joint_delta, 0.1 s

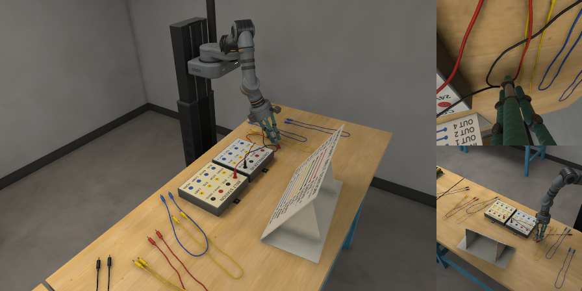R joints 8 34 57 102 -101 -27 -143, 614 -237 40, 41 14 -90, -59 79 -15, 24. Torso joints 866. Base. Camera 1148 -1334 832, -52 64 -56, 80 60 -5

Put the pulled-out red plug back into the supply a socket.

R493509501501512500489500
